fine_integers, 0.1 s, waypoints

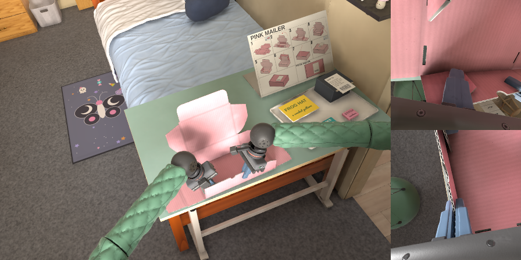R 740 2 54, -1 32 -95, 100 3 0, 3. L 755 128 42, -4 -44 -90, 2 -90 44, 0. Base. Camera 123 327 1129, 64 -16 -75, -36 -93 -10
74037,230,5411,-20061,-20757,-3379,259,75457,12768,4163,26867,158,-615,0,0,0,0

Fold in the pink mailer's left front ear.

74127,233,5313,-20046,-20732,-3509,0,76602,13586,4090,26878,290,-393,0,-1,4,8
